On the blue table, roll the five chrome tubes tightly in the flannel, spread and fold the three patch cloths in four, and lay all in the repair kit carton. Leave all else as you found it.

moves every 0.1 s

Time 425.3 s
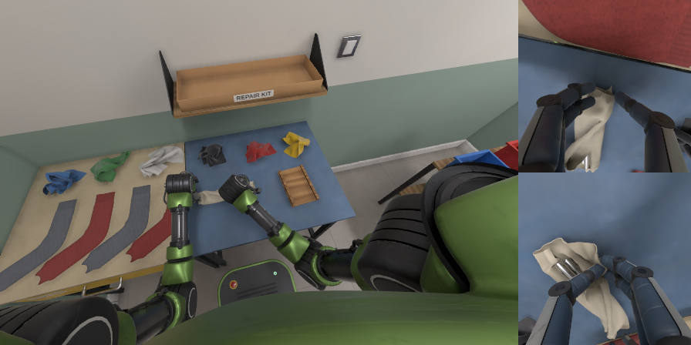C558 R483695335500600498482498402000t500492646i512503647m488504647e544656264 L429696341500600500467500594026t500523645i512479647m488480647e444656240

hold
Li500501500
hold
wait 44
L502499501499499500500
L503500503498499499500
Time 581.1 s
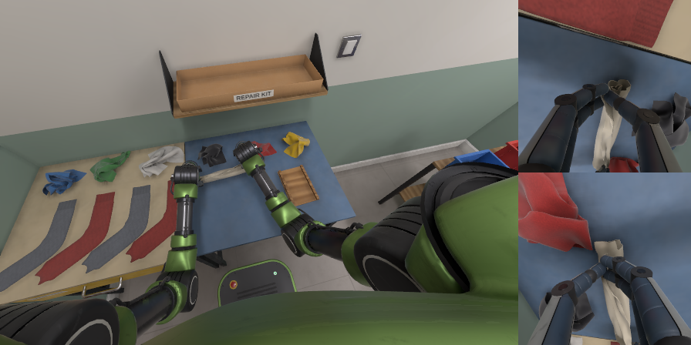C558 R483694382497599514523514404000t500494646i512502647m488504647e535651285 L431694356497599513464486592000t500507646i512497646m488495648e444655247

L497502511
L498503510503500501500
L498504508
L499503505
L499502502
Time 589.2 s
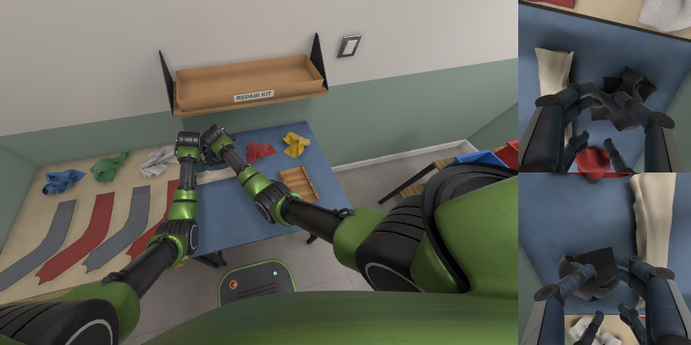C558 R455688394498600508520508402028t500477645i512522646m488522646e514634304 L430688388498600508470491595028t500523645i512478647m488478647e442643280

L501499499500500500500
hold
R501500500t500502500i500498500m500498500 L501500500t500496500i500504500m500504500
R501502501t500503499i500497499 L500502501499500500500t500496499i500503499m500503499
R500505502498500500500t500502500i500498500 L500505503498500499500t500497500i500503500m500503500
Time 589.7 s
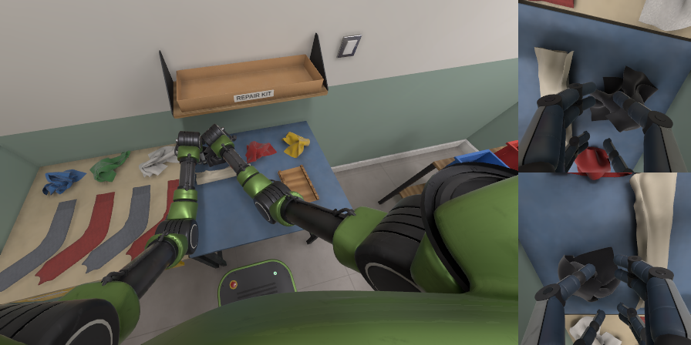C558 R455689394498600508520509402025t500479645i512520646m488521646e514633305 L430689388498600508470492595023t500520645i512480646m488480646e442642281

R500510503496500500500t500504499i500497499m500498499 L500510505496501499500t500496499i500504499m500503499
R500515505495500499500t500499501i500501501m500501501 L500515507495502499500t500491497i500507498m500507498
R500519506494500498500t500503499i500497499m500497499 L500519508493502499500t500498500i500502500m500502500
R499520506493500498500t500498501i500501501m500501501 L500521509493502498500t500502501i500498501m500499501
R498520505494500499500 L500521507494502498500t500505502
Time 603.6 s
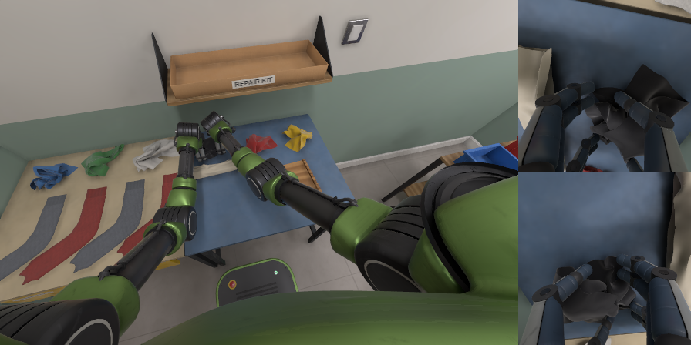C558 R449688405500600498519498402035t500473646i512525647m488525646e503620319 L426688393501600498470502595027t500523646i512478647m488478646e436637291

hold
hold
R501500498
Lt500501500
Lt500502500
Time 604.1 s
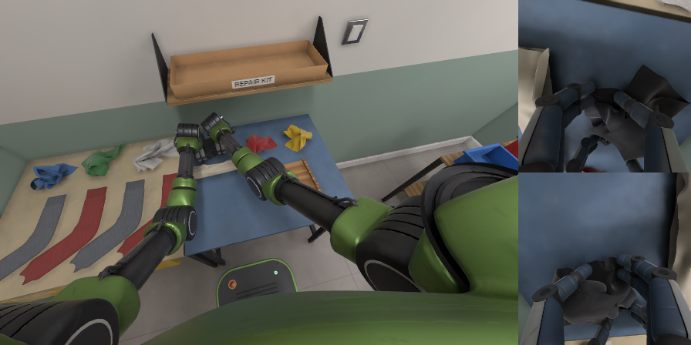C558 R449689405500600499519499402035t500473646i512525647m488525646e503620319 L425689394501600499470502595027t500522645i512478647m488478646e436637291

Rt500504500i500496500m500497500 Lt500498500i500503500m500503500
R501501499t500505500i500495500m500495500 L501502498t500497501i500505500m500505500
Rt500505500i500495500
Rt500505500i500495500m500495500 Lt500496500i500505500m500505500
Rt500505500i500495500m500495500 Lt500495500i500505500m500505500
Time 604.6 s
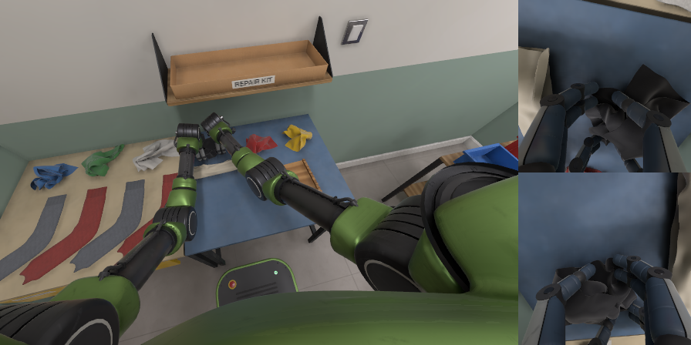C558 R449689405500600499519499402025t500478646i512520647m488520646e503620319 L425689394501600499470501595019t500519645i512483647m488483647e436637291

Rt500505500i500495500m500495500 Lt500495500i500505500m500505500
Rt500505500i500495500m500495500 Li500505500m500505500
R501501498t500505500i500495500m500495500 Lt500496500i500505500m500505500
Rt500505500i500495500m500495500 Lt500496500i500505500m500505500
Rt500505500i500495500m500495500 Li500505500m500505500
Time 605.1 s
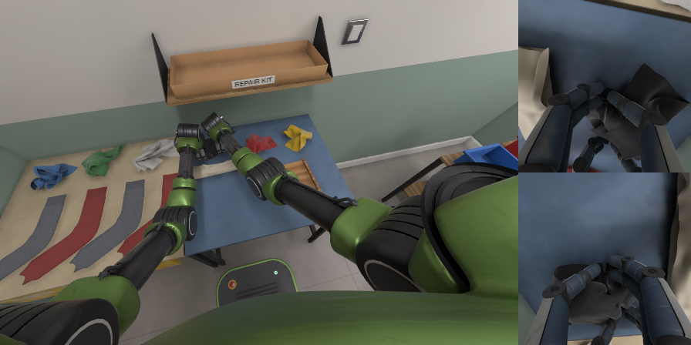C558 R449689405500600499519499402009t500486645i512512647m488513647e503620319 L425689394501600499470502595004t500512645i512491647m488490647e436637291

Rt500504500i500495500m500495500 Lt500497501i500505500m500505500
Rt500504500i500495500m500495500 Lt500496501i500505500m500506500
Rt500505500i500494500m500495500 Li500506500m500506500
R501501499i500495500m500495500 Lt500495500i500506500m500507499
Rt500505500i500494500m500494500 Lt500497499i500502499m500505498
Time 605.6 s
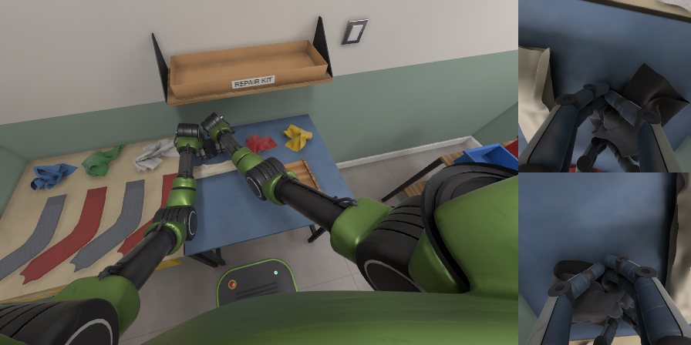C558 R449689405500600499519499402000t500491646i512506647m488507647e503620319 L425689394501600499470502595000t500509646i512498647m488494648e436637291

Rt500505500i500494500m500494500 Lt500488495i500508496m500511495
Rt500503499m500494499 Lt500481490i500513493m500517492
Rt500509496i500492496m500493496 Lt500478488i500516492m500520490
Rt500517491i500485492m500486493
Rt500524486i500480489m500482490 Li500513493
Rt500523487
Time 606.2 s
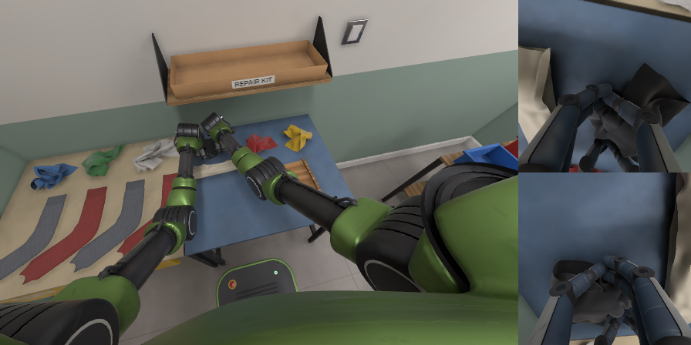C558 R449689405500600499519499402000t500492646i512504647m488503646e502619320 L425689394501600498470502595000t500506644i512502645m488494648e436637292

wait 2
R501499499 L500502499
R502497498 L500499498
R502494497m500484492 L500496497
R502490496 L500492497
R502487496 L500488496
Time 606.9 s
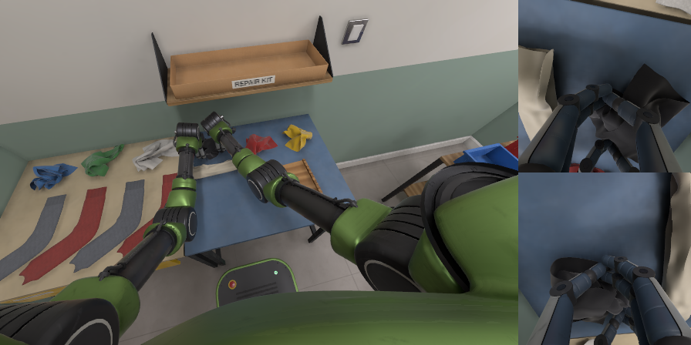C558 R449687404500600498519498402000t500493645i512504647m488499645e503621318 L425688393501600498470502595000t500506644i512501645m488494648e436638290

R502485495 L500485496
R503486495 L501486496
R503488495 L501487497
R502490497 L501490498
R501492498 L500492498
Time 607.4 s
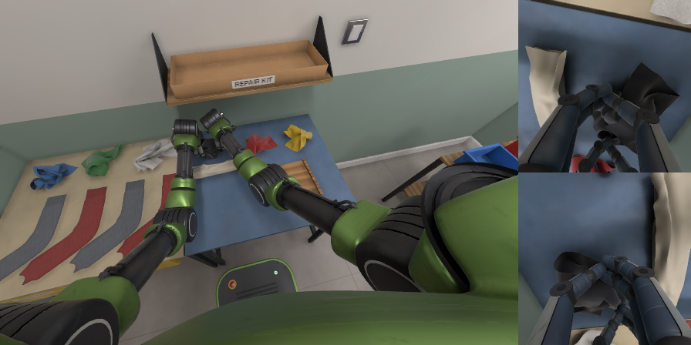C558 R450682402500600499519499402000t500494645i512504647m488498645e505624316 L425682392501600498470502595000t500506644i512501645m488494648e436638290

R501495498 L500495499
R501497498
hold
hold
hold
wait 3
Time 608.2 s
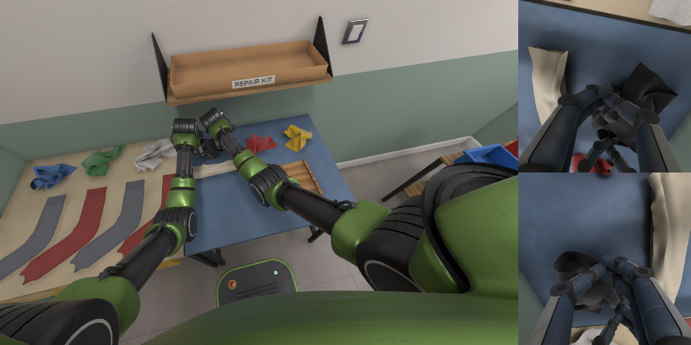C558 R450681402500600498519498402000t500494645i512504647m488498645e505624316 L425682392501600498470502595000t500505644i512501645m488494648e436638290

hold
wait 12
L501498499
R502496498502500501500 L501495498501500501500
R505491496503500501500 L502491497503500501500
R508485493505500501500 L503485495505500502500
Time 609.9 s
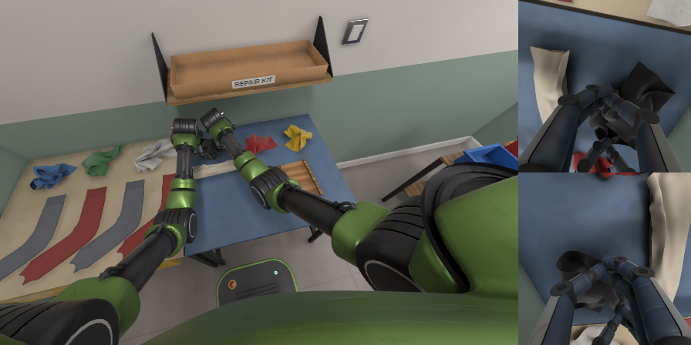C558 R451680402500600501519501402000t500495645i512504647m488498645e506626314 L426680391500600500470500595000t500505644i512501645m488494648e436638289

R510480491507500501500 L504479493507500502500
R511476489508500502500 L504475492508500502500
R512473489509500502500t500520489 L505473493509500502500
R512471490509500502500 L505472493509500502500
R512471491508500502500 L505471494509500502500
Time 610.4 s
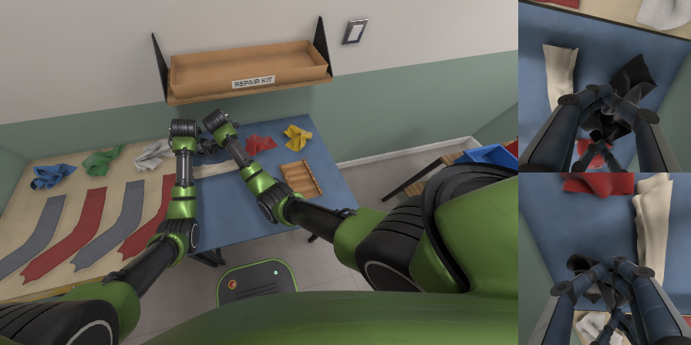C558 R455669398497599514519514403000t500495645i512504647m488498645e511635307 L427669389497599513470487595000t500505644i512501645m488494648e437643283

R512471492508500502500 L504470494508500502500
R511470492508500502500 L504470494508500502500
R510470493508500502500 L505470494508500502500
R510470493508500502500 L505470494508500502500
R509470493508500501500 L505469495508500502500
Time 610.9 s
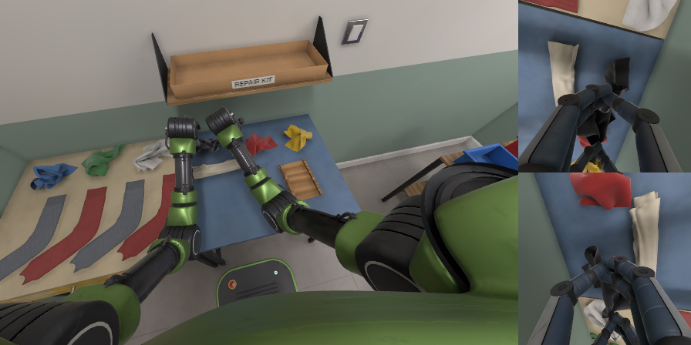C558 R460656395493596526519526405000t500495644i512504647m488498645e514640301 L429656387494597525471474592000t500505644i512501645m488495648e439645280

R509470494508500501500 L504470495507500502500
R509470494507500501500i500481490 L504470495507500502500
R508470495507500502500 L504470495507500502500
R507471495506500502500 L504471496507500502500
R507473495506500502500 L504473496506500502500
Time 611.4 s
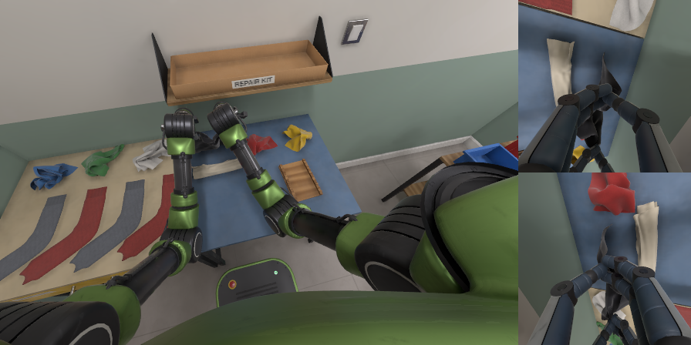C558 R463643394491593536518537409000t500495644i512504647m488498645e516642299 L430643386492593536472464589000t500505644i512501645m488495648e440646278

R506478496505500501500 L503477497505500501500
R504483497 L502483498
R502490498502500500500 L502490499502500500500
R501495499 L501495499
hold
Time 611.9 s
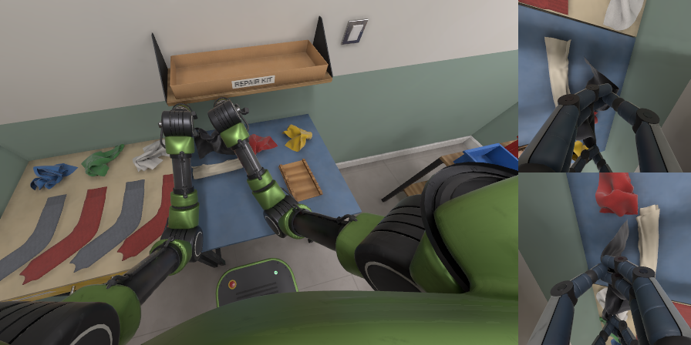C558 R464637393490591540518541410000t500495644i512504647m488498645e516642298 L431638386491592539472460587000t500505644i512501645m488495648e440645279

hold
hold
hold
hold
hold
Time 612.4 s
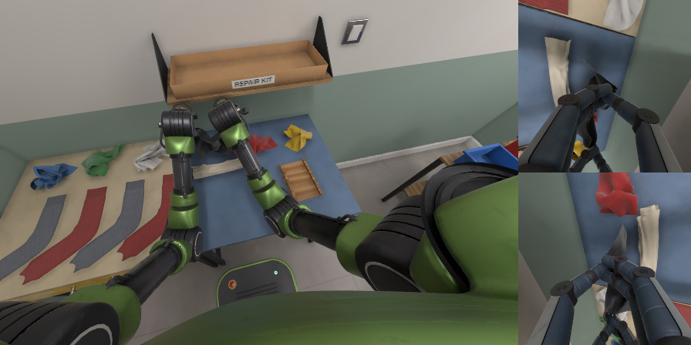C558 R464637393491591540518541410000t500495644i512505647m488498645e516642299 L431638385491592539472460587000t500505644i512501645m488495648e440645279

hold
hold
hold
hold
hold
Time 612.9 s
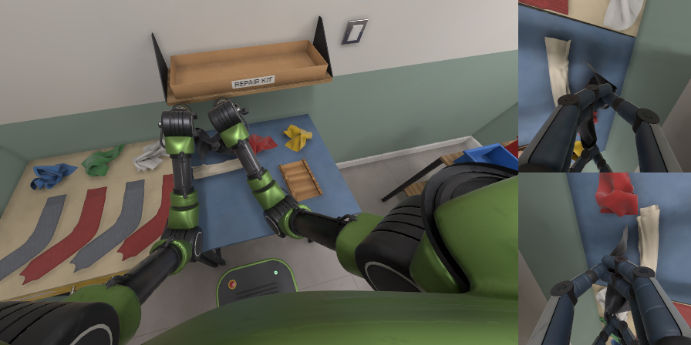C558 R464637393491591540518541410000t500495644i512505647m488498645e516642298 L431638385491592539472460587000t500505644i512501645m488495648e440645279

hold
hold
hold
hold
hold
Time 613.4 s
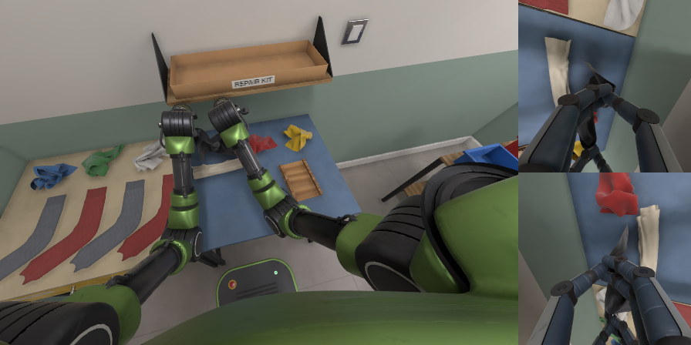C558 R464637393491591540518541410000t500495644i512505647m488498645e516642298 L431638385491592539472460587000t500505644i512501645m488495648e440645279

hold
hold
hold
hold
hold
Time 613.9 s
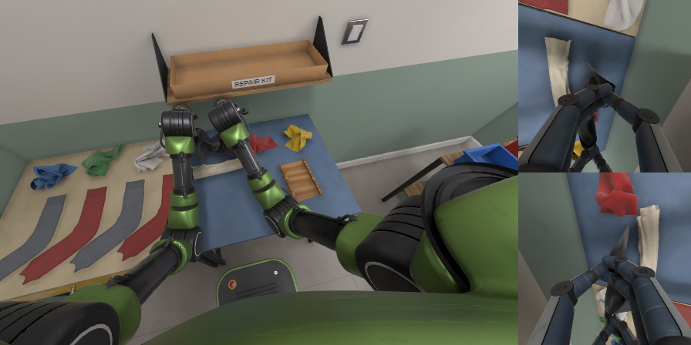C558 R464637393491591540518541410000t500495644i512505648m488498645e516642298 L431638385491592539472460587000t500505644i512501645m488495648e440645279

hold
hold
hold
hold
hold
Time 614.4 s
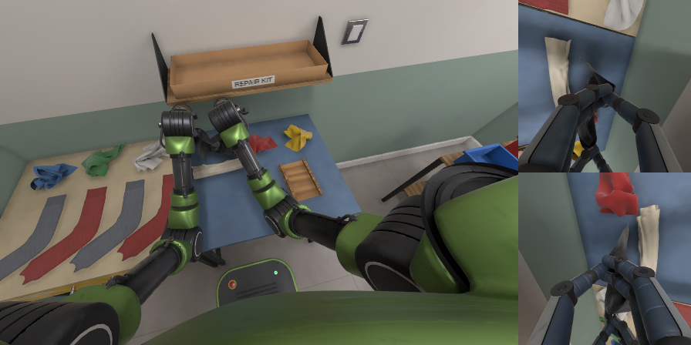C558 R464637393491591540518541410000t500495644i512505648m488499645e516642298 L431638385491592539472460587000t500505644i512501645m488495648e440645279

hold
hold
R501495498 L500495497
R501490496 L499490495
R502483493 L497484492
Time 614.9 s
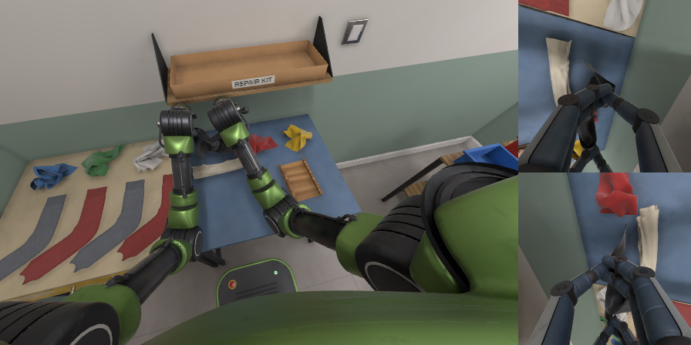C558 R464636392491591540518541410000t500496644i512505648m488499645e516642299 L431636385491591539472460587000t500505644i512501645m488495648e440645279

R502479489 L495479488500499500500
R502477485 L494477483
R502477481500499499500 L493477479
R502482477499499499500 L491482475499498499500
R501488474498499499500 L490488472498498499500
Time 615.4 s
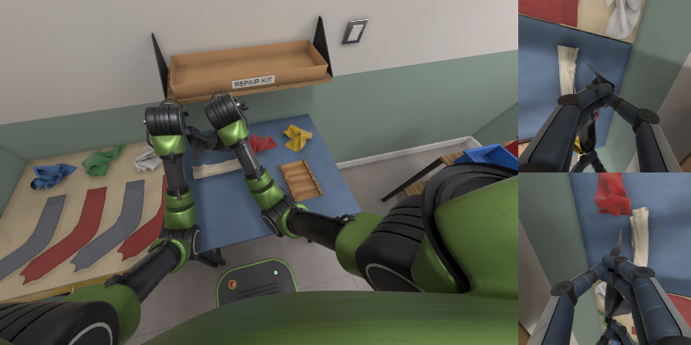C558 R465627386491591540519541411000t500495644i512505648m488499645e514641299 L428628378491592539471460587000t500505644i512501645m488495648e439645280

R500495472496499499500 L490494469496498498500
R498498471495499498500 L490498468495498498500
R497500470494499498500 L490500468494497498500
R495501469494499498500 L491501468494497498500
R495502468494500499500 L492502468494498498500
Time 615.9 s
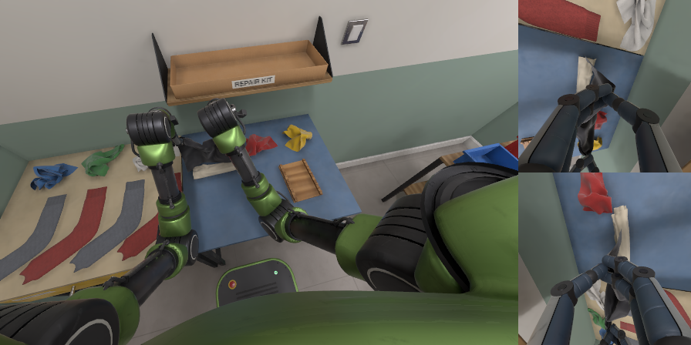C558 R463627373492594532521533408000t500496644i512505648m488499645e512642295 L423627363492595532466468588000t500505644i512501645m488494648e437647276

R494503469495500499500 L492502468495498498500
R494503470495500499500 L492503470496498498500
R494503472496499498500 L493504472496498499500
R496503477496500499500 L494503477496499499500
R498503483 L496502483497499499500
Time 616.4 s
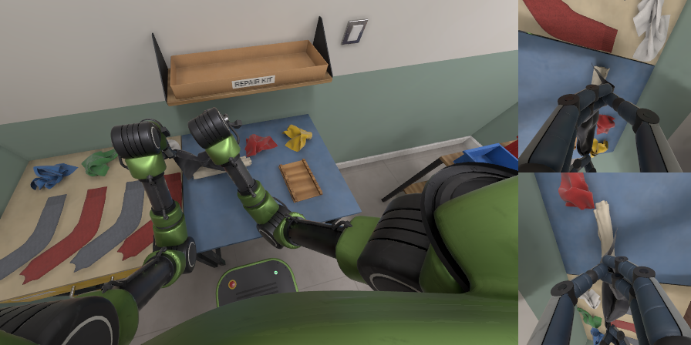C558 R461628361494596527522527406000t500496644i512506648m488499645e511644291 L420628352494596526463473589000t500505644i512501645m488494648e435649271

R499502491 L498501490
hold
hold
hold
L501499499
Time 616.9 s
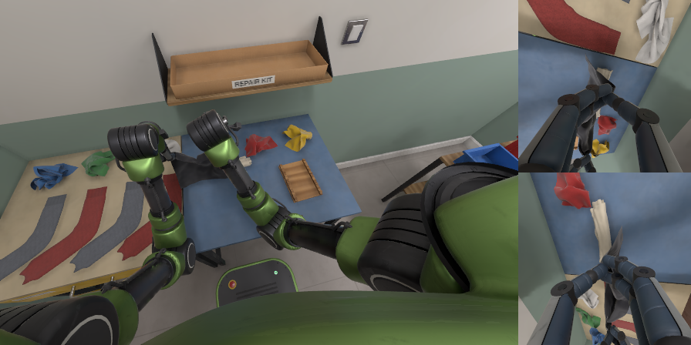C558 R460629359494596526521526406000t500496644i512505648m488499645e511644290 L419629349494597525463475589000t500505644i512501645m488494648e435650270

R501499498
hold
hold
hold
hold
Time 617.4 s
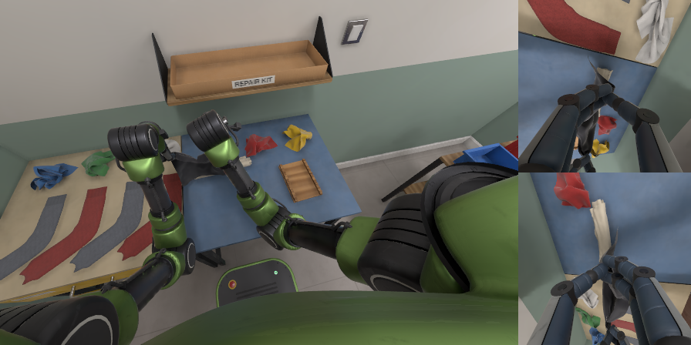C558 R460629359494596526521526406000t500496644i512506648m488499645e511644290 L419629349494597525463475589000t500505644i512501645m488494648e435650270

hold
hold
hold
hold
hold
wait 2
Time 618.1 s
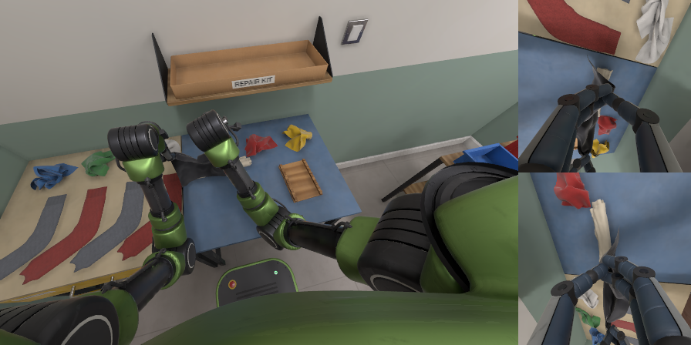C558 R460629359494596526521526406000t500496644i512505648m488499645e511644290 L419629349494597525463475589000t500505644i512501645m488494648e435650270

hold
hold
hold
hold
hold
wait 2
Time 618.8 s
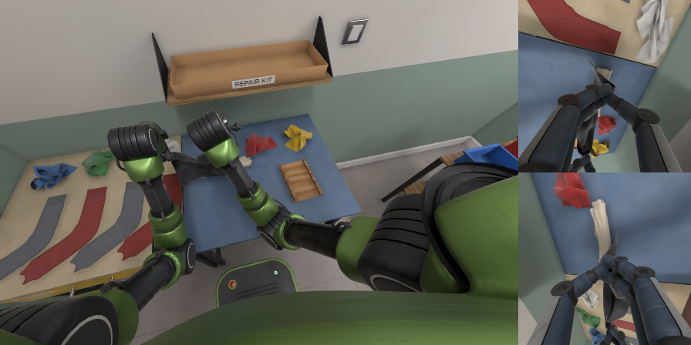C558 R460629359494596526521526406000t500496644i512505648m488499645e511644290 L419629349494597525463475589000t500505644i512501645m488494648e435650270

hold
hold
hold
hold
hold
hold
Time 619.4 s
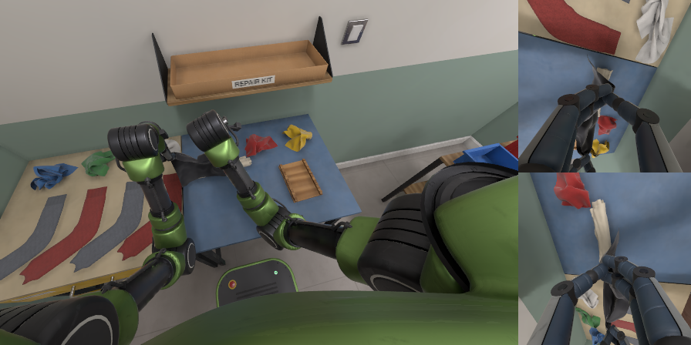C558 R460629359494596526521526406000t500496644i512505648m488499645e511644290 L419629349494597525463475589000t500505644i512501645m488494648e435650270

hold
hold
hold
hold
hold
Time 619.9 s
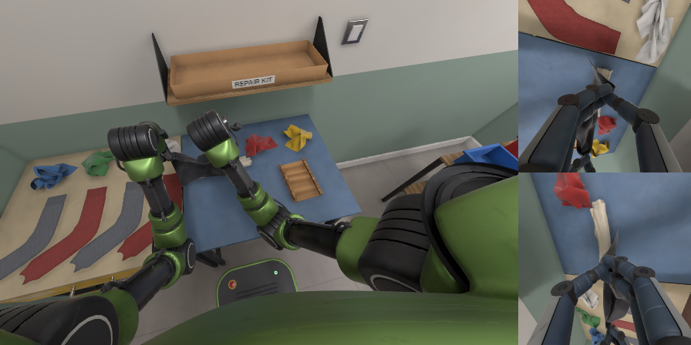C558 R460629359494596526521526406000t500496644i512505648m488499645e511644290 L419629349494597525463475589000t500505644i512501645m488494648e435650270

hold
hold
hold
hold
hold
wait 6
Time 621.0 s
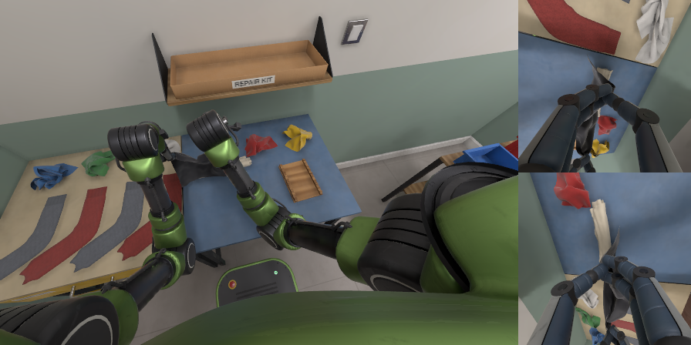C558 R460629359494596526521526406000t500496644i512505648m488499645e511644290 L419629349494597525463475589000t500505644i512501645m488494648e435650270

hold
hold
hold
hold
hold
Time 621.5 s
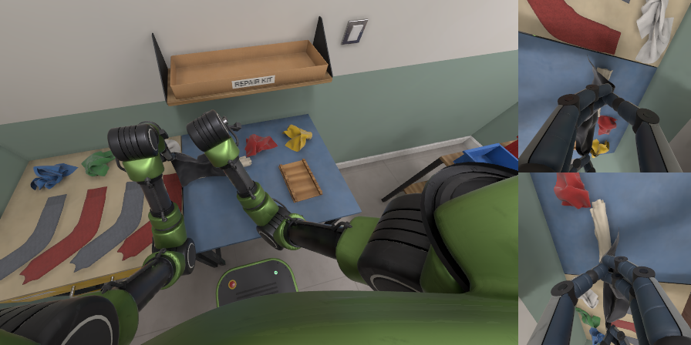C558 R460629359494596526521526406000t500496644i512505648m488499645e511644290 L419629349494597525463475589000t500505644i512501645m488494648e435650270

hold
hold
hold
R502501499 L501501499
R504503499 L501503498
R506506499 L501506498500499500500
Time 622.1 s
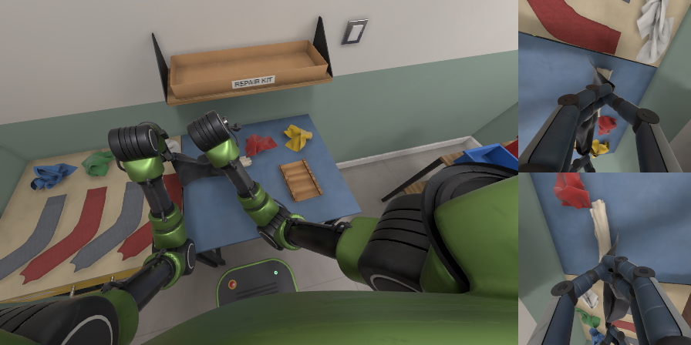C558 R461629359494597525521526406000t500496644i512505648m488499645e511644290 L419629349494597525463475589000t500505644i512501645m488494648e435650270

R508508499 L501508497
R509510499 L501510497
R510510499 L501511496500499500500
R508509499 L501509497
R506506499 L501506497
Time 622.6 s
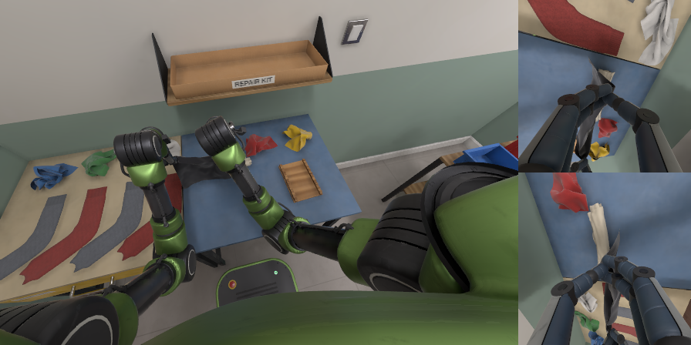C558 R464633359494596526521526406000t500496644i512505648m488499645e515647288 L419634348494597525461475589000t500505644i512501645m488494648e436651266

R504504499
hold
hold
hold
hold
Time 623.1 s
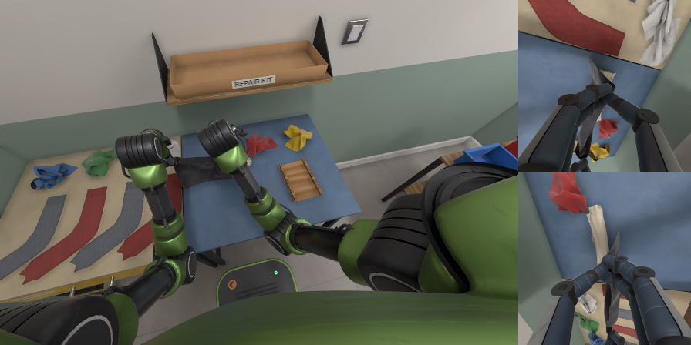C558 R465635359494596525521526406000t500497644i512505648m488499645e516647287 L419635348494597525461475589000t500505644i512501645m488494648e436652265

hold
hold
hold
hold
hold
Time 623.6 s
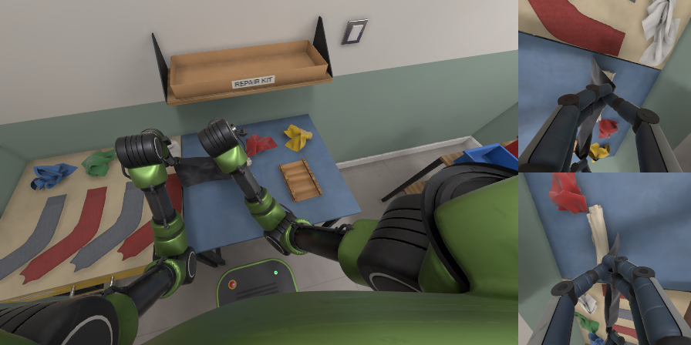C558 R465635359494596525521526406000t500497644i512505648m488499645e516647287 L419635348494597525461475589000t500505644i512501645m488494648e436652265

hold
hold
hold
hold
hold
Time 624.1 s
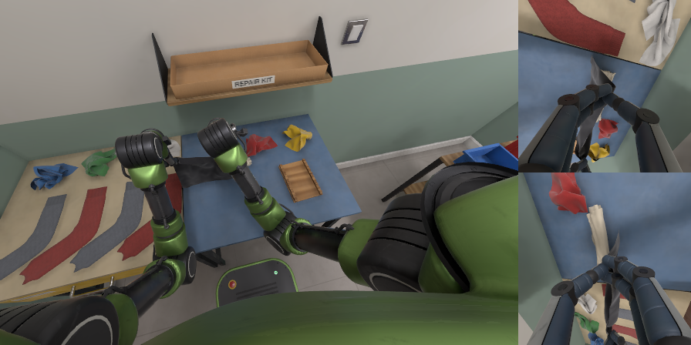C558 R465635359494596525521526406000t500497644i512505648m488499645e516647287 L419635348494597525461475589000t500505644i512501645m488494648e436652265

hold
hold
hold
hold
hold
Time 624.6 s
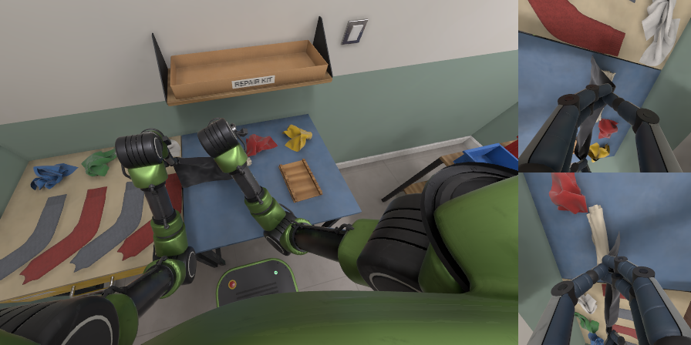C558 R465635359494596525521526406000t500497644i512505648m488499645e516647287 L419635348494597525461475589000t500505644i512501645m488494648e436652265

hold
hold
hold
hold
hold
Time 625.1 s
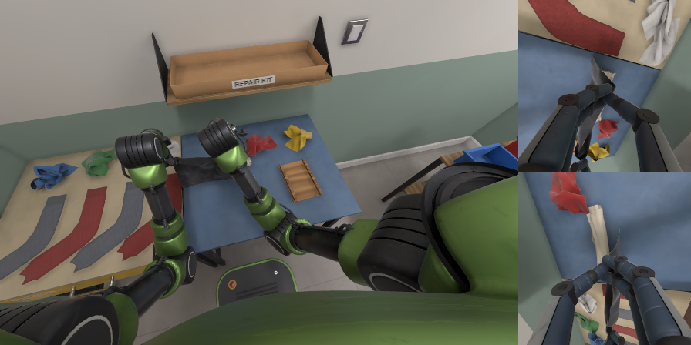C558 R465635359494596525521526406000t500497644i512505648m488499645e516647287 L419635348494597525461475589000t500505644i512501645m488494648e436652265

hold
hold
hold
hold
R503502497 L502503497
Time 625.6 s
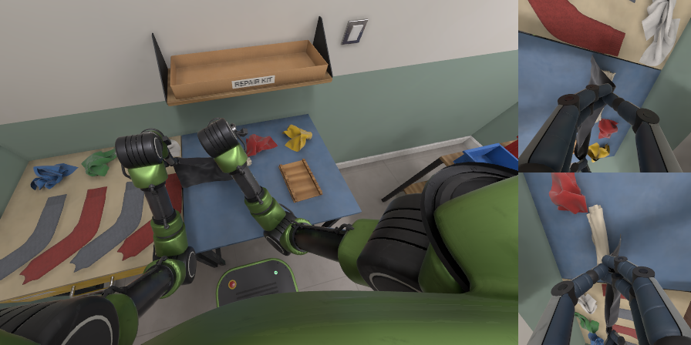C558 R465635359494596525521526406000t500497644i512505648m488499645e516647287 L419635348494597525461475589000t500505644i512501645m488494648e436652265

R505507494 L503507494
R507513490 L505513489
R509517486 L507517485
R509521482 L508521482
R509524480 L507524480
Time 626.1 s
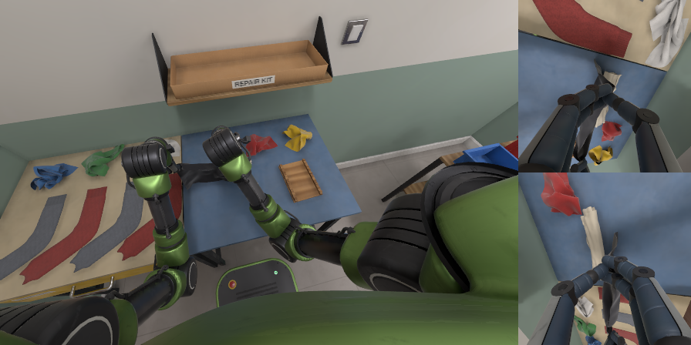C558 R467639356494596526521526406000t500497644i512505648m488499645e521651282 L421639345494597525461475589000t500505644i512501645m488494648e437654256

R507525479 L507525478
R506525478 L506525478
R506525478 L506525478500499500500
R506525478 L505525478
R506525478 L506525478
